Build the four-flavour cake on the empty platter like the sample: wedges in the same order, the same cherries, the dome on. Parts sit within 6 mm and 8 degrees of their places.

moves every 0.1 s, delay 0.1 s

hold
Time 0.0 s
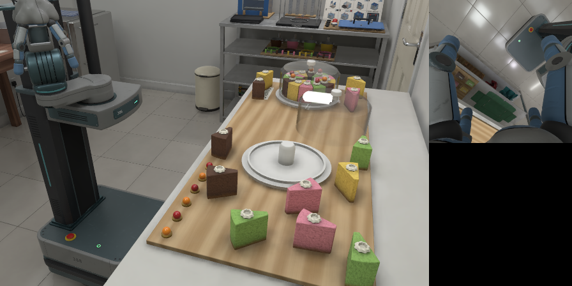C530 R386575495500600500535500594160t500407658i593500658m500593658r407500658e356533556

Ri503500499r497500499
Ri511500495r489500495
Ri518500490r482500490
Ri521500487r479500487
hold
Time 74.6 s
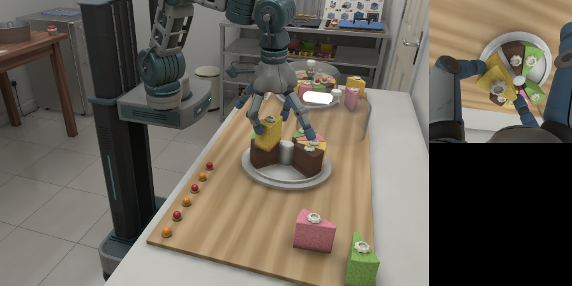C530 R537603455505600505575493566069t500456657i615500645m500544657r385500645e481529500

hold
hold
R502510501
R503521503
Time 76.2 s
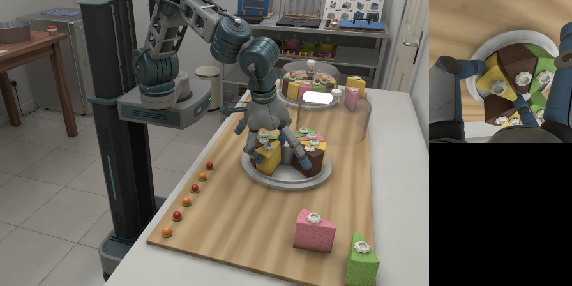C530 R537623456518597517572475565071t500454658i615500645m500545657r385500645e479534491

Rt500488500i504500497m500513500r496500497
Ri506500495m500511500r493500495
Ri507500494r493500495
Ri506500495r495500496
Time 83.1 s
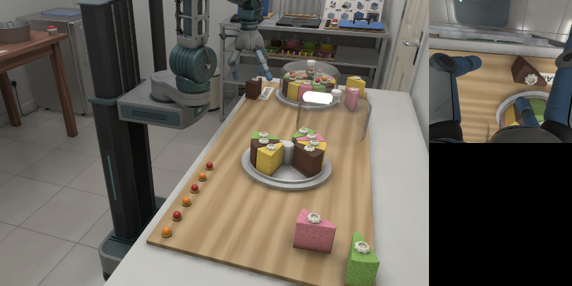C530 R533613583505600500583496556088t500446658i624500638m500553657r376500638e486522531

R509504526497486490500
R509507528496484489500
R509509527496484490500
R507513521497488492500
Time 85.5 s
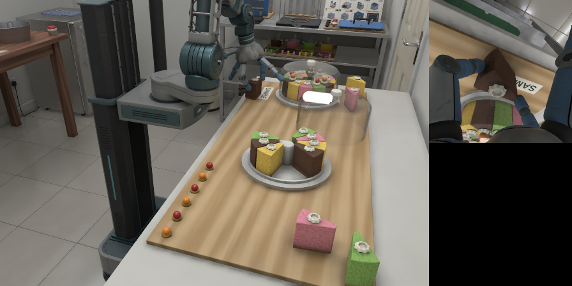C530 R541628597525597497562486577074t500454658i624500638m500547658r376500638e497523548

Rt500502499i498500502m500495499r504500503
Ri496500503r505500505
Rt500504499i495500504m500494499r507500506
Ri496500504m500495499r506500505
Ri494500505r503500503
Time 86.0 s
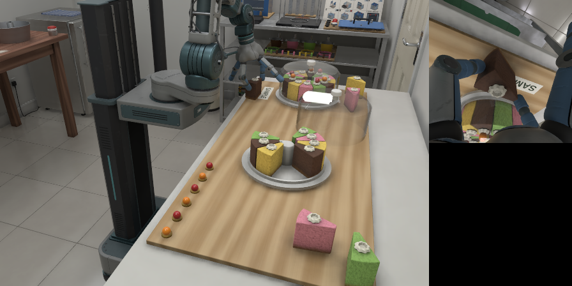C530 R541628597525597497562486577072t500454657i620500641m500546657r381500643e497523548

Ri494500505r502500502
Ri497500502r502500501
R500494499500501500500i498500501r499500499
R500483497
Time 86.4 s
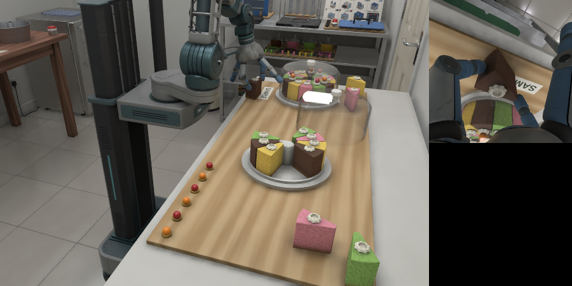C530 R541628597525597497563486577071t500455657i615500646m500545657r385500646e496523547

R501473490502505501500i498500501r502500501
R503467480503512502500
R505467467504521503500
R507470457505529504500
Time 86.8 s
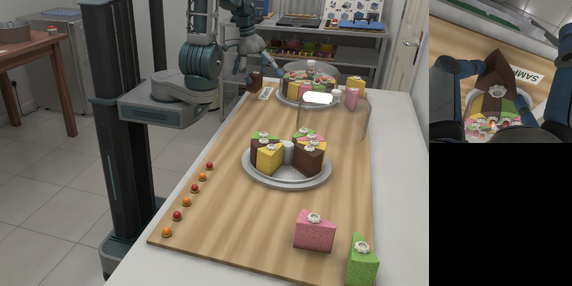C530 R542615589522598497575485565070t500456657i613500647m500545657r387500646e491522537

R508477451506535505500
R508483451506537506500
R507487453505537506500
R507490455504537505500
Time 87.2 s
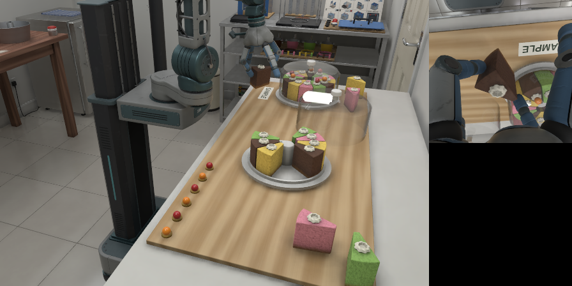C530 R545608571514599497596488525070t500456657i613500647m500545657r387500647e483522528

R507492456503537505500
R507494457502538505500
R506495458501538505500
R506497458500537505500
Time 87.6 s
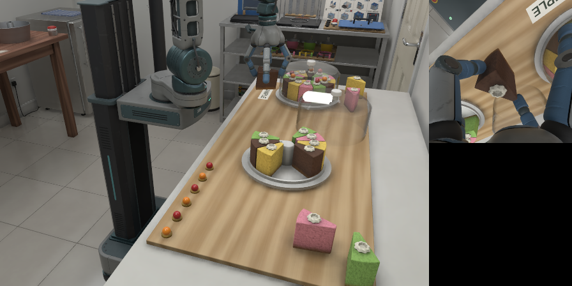C530 R547604553504600496595495470070t500456657i613500647m500545657r387500647e481522527

R506498458499537505500
R507500458498538505500
R507500458497538505500e515503496
R507499456496537505500
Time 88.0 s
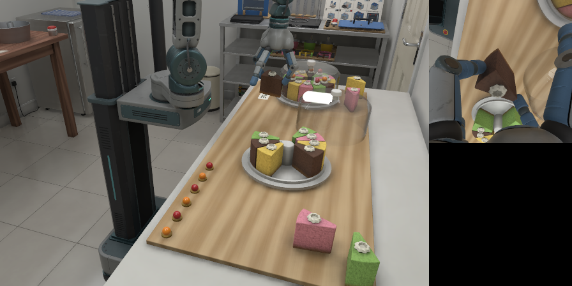C530 R550604535494600496566500425069t500456657i613500647m500544657r387500647e485522526

R506499455495537504500
R508499454494537504500
R508499452494536504500
R508498447493535504500
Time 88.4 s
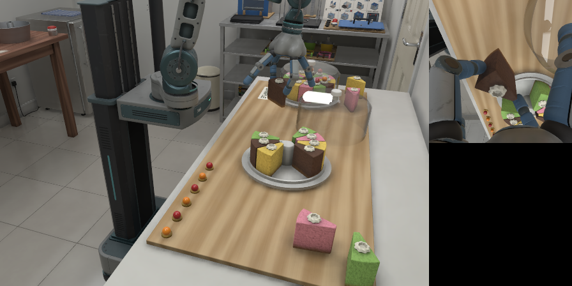C530 R553603514484599495511497401069t500456657i613500647m500544657r387500647e494524524

R508498447493532504500
R508499452493527504500
R506502459494519503500
R505505468495510501500
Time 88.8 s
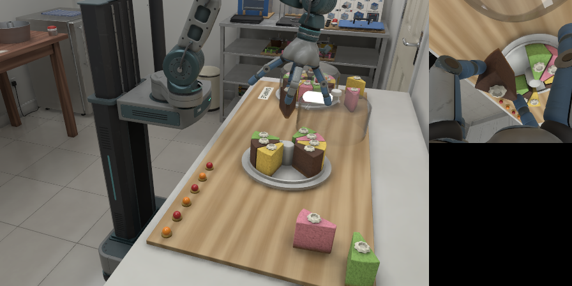C530 R556602495477597496474490404069t500456657i613500647m500544657r387500647e510528522

R503505479497504501500
R501502490
hold
hold
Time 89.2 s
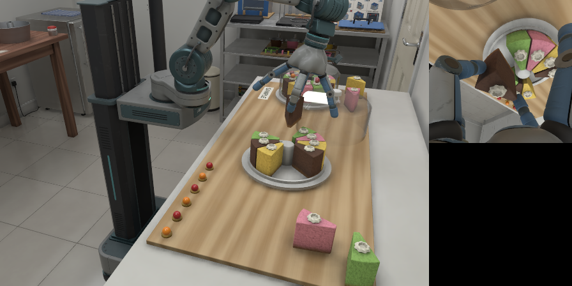C530 R557604487476597495468487406069t500456657i613500647m500544657r387500647e515530521

hold
hold
hold
Re498497504
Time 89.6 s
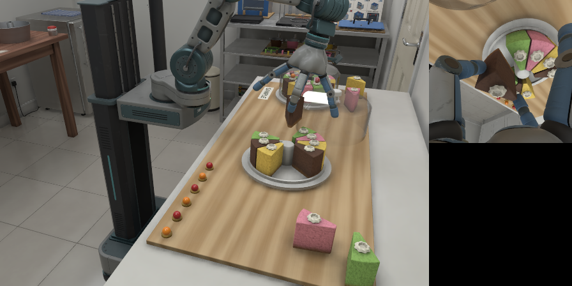C530 R557604487476597494469486406069t500456657i613500647m500544657r387500647e515530521

Re499496505
hold
hold
hold
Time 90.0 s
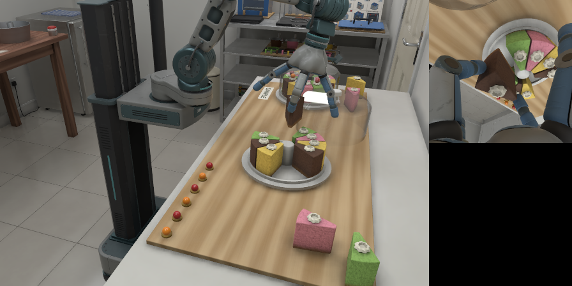C530 R557604488476597494469486406069t500456657i613500647m500544657r387500647e515529522

hold
hold
R500511499499500500500
R499522497
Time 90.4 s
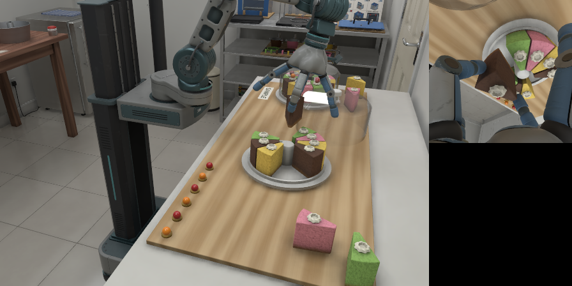C530 R557604487476597494469486406069t500456657i613500647m500544657r387500647e514529522

R498529495499500501500
R500529496498500501500
R502530498495500502500
R501527500491500503500
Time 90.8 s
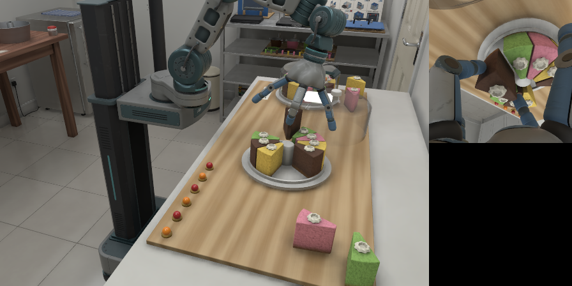C530 R557618486473596490469481407069t500456657i613500647m500544657r387500647e515531519

R502521502489500503500
R503513505489499503500
R501506504493500502500
R500501502497500501500
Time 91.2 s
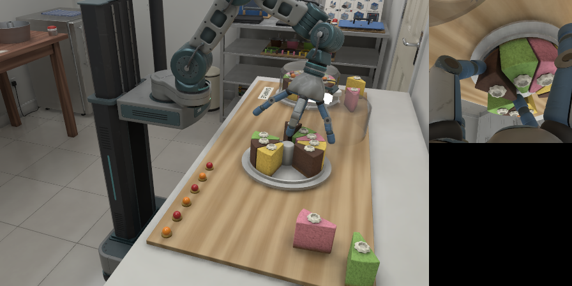C530 R557624487469592477470467410069t500456657i613500647m500544657r387500647e520532523

Rt500501500m500499500
R500500500t500499500m500501500
Rt500496500m500504500
Rt500494500m500506500
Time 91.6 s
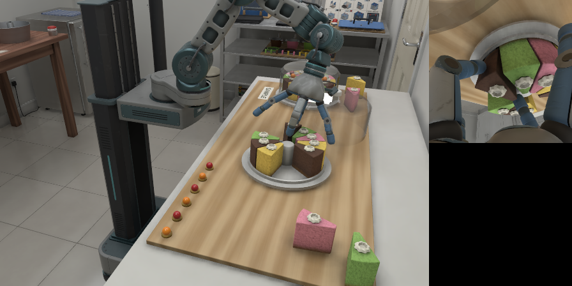C530 R557624487469592476470467410072t500455657i613500647m500545657r387500647e520533524

Rt500488500i505500496m500512500r495500496
Ri508500494r492500494
Rr492500494
Ri505500496r494500495
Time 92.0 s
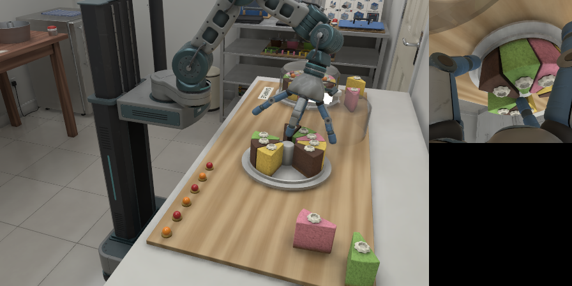C530 R557624487469592476470467410094t500443657i619500642m500556657r381500642e520533524

Ri505500496r496500496
hold
hold
R503491503499499498500t500502500m500497500r499500500
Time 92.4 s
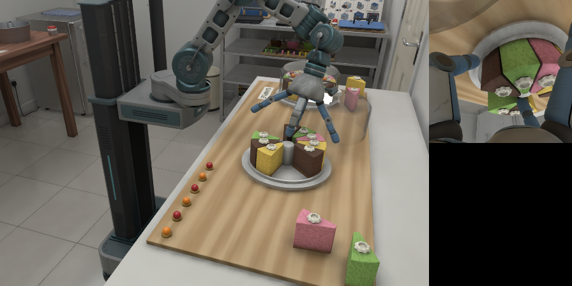C530 R557624487469592476470467410095t500443657i624500638m500557657r377500638e520533524

R506481507498498495500t500503500i496500504m500495500r501500501
R509470515500494494500t500502500i499500500m500497500r500500501
R512463522502490494500t500503500i497500503m500495500r504500503
R514459534506483495500i502500498m500497500r499500500
